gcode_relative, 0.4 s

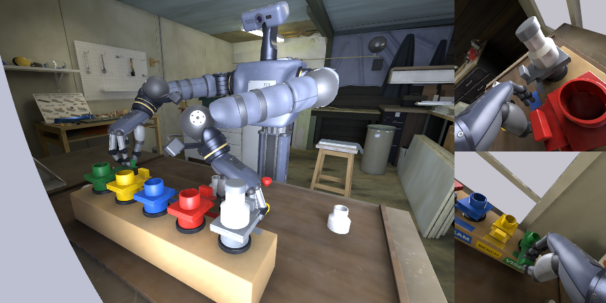R 659 -148 135, 9 0 -100, 99 -4 9, 7, tips 15 34 125, 24 55 126, 6 57 125, -10 43 56, -22 42 51. L 636 173 57, -1 0 -100, 8 -100 0, 35, tips 15 -22 124, 24 -72 125, 6 -72 125, -10 -40 66, -22 -39 59. Base. Camera 972 344 321, -82 -49 -29, -51 86 0

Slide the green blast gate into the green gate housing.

T1 G91 G1 X8.9 Y-0.1 Z-0.3 A-0.2 B-5.3 C-0.1 S0.0
T2 G91 G1 X-0.4 Y0.5 Z-0.2 A0.0 B0.0 C0.0 S35.2
